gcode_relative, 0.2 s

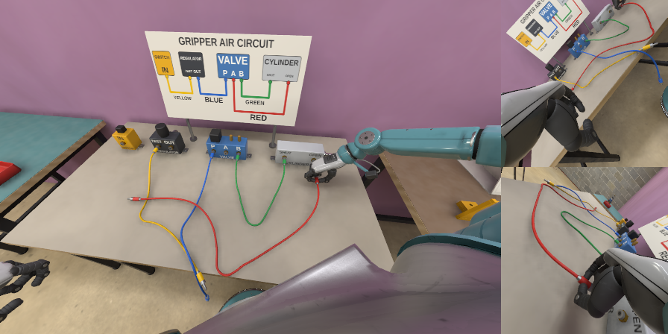R 373 -405 893, 0 0 -100, 50 86 0, 1, tips 18 36 105, 18 58 107, 7 45 62. L 330 371 979, -1 0 -100, -73 68 0, 9, tips 18 -30 106, 18 -65 107, 7 -43 74. Base. Head -23 49. Camera 125 -31 1407, 61 -26 -75, -39 -92 0

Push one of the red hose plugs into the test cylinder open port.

T1 G91 G1 X8.8 Y-4.8 Z-0.2 A0.2 B0.5 C-0.5 S0.0
T2 G91 G1 X0.0 Y0.0 Z0.0 A0.0 B0.0 C0.0 S9.6
